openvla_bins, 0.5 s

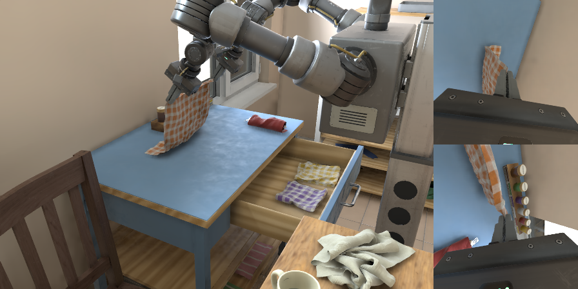R -5 -265 1493, -49 62 61, -71 -69 12, 2. L -153 -151 1259, -49 62 61, -71 -69 13, 2. Base. Camera 1385, -1 -90 -43

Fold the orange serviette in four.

167 173 124 122 132 120 14 167 172 124 124 132 120 14 128 128 128
